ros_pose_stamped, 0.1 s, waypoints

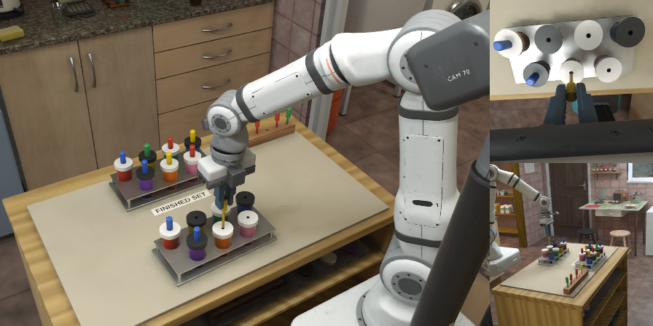R 410 199 1075, 5 0 -100, 4 -100 0, 13. Base. Camera -305 631 1815, 66 -44 -61, -53 -85 5
pose: {position: {x: 0.4098, y: 0.1990, z: 1.0751}, orientation: {x: -0.999, y: -0.021, z: -0.027, w: 0.001}}
gripper: {position: 0.0126}
base: {forward: 0.0000, left: 0.0000, turn_left: 0.000}

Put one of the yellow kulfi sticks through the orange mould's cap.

pose: {position: {x: 0.4099, y: 0.1992, z: 1.0665}, orientation: {x: -0.999, y: -0.021, z: -0.026, w: 0.001}}
gripper: {position: 0.0000}
